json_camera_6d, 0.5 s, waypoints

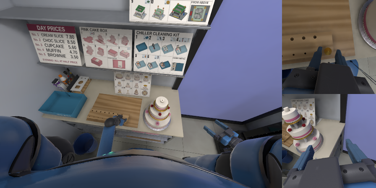R 483 213 644, -36 -45 82, 92 -33 23, 94. L -162 227 855, 20 13 97, 91 33 -24, 40. Base. Camera 940, 0 -58 -82
{"right": {"position": [0.483, 0.213, 0.644], "rotation": [-0.165, -0.830, -0.533, 0.918, -0.327, 0.225], "gripper": 0.094}, "left": {"position": [-0.162, 0.227, 0.855], "rotation": [0.355, -0.934, 0.048, 0.912, 0.335, -0.236], "gripper": 0.040}, "base": [0.000, 0.000, 0.000]}

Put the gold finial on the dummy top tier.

{"right": {"position": [0.483, 0.214, 0.644], "rotation": [-0.165, -0.830, -0.533, 0.918, -0.327, 0.225], "gripper": 0.094}, "left": {"position": [-0.162, 0.257, 0.898], "rotation": [0.355, -0.933, 0.049, 0.913, 0.335, -0.234], "gripper": 0.040}, "base": [0.000, 0.000, 0.000]}
